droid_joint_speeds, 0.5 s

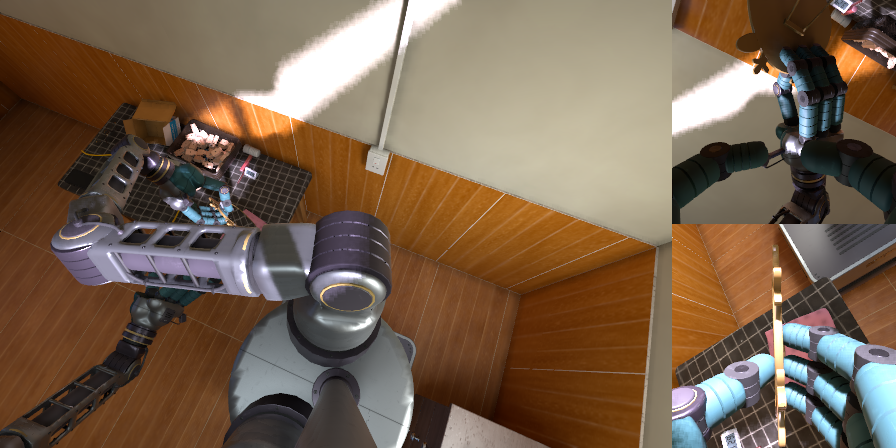R joints -18 105 -80 72 -119 -80 78, 565 -354 223, -54 -5 -84, 42 85 -32, 1, tips 0 -22 231, 37 8 233, 0 8 234, -37 8 234. L joints 29 90 11 90 62 58 121, 558 -153 309, 6 -100 -4, 89 7 -45, 30, tips 0 31 208, 37 -162 209, 0 -28 210, -37 -162 209. Torso joints 207. Camera 1 -52 1363, 14 -34 -93, -92 -39 0

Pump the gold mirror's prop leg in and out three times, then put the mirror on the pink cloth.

[0.01, 0.01, 0.00, -0.03, -0.01, -0.01, 0.04, 1.00, 0.000, 0.000, 0.000, 0.000, 0.000, 0.000, 0.000, 0.000, 0.000, 0.000, 0.000, 0.000, 0.00, 0.00, 0.00, 0.00, 0.00, 0.00, 0.00, 0.85, 0.000, 0.000, 0.000, 0.000, 0.000, 0.000, 0.000, 0.000, 0.000, 0.000, 0.000, 0.000, 0.000]
